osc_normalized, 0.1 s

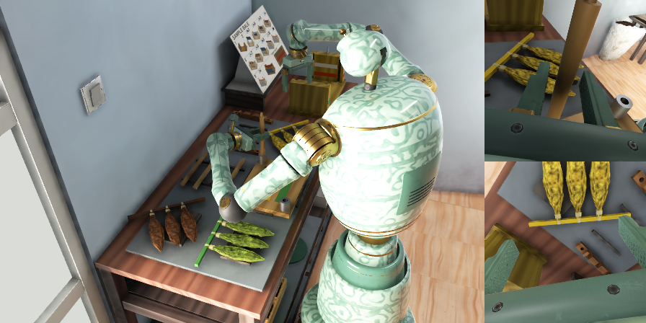R 505 -68 282, -1 0 -100, 6 100 0, 110. L 455 150 168, 3 -98 -20, -100 -3 0, 36. Base. Camera -717 1042 1156, 66 -45 -60, -59 -81 -5

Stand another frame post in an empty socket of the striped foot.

[0.000, 0.000, 0.000, 0.000, 0.000, 0.000, -1.00, 0.000, 0.049, 0.008, 0.000, 0.000, 0.000, 0.35, 0.000, 0.000, 0.000]
